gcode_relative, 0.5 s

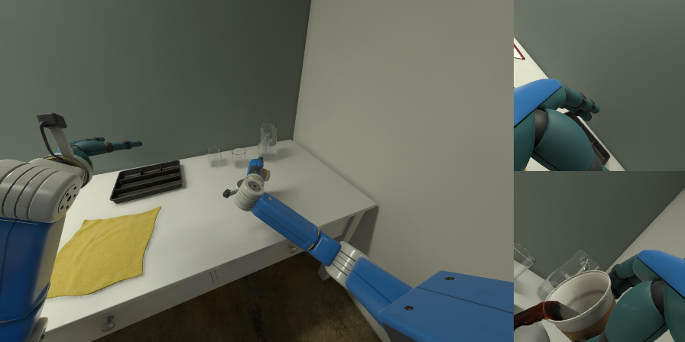R 700 -140 897, 62 -28 -73, 68 -27 68, 55, tips 15 9 124, 21 80 125, 4 79 125. L 583 237 1128, 86 -46 -20, -45 -89 10, 96, tips 15 12 123, 21 -106 124, 4 -106 125. Base. Head -12 35. Camera 140 -17 1313, 80 -17 -58, -21 -98 0

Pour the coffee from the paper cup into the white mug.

T1 G91 G1 X0.8 Y9.8 Z7.9 A-13.4 B1.4 C-0.2 S39.8
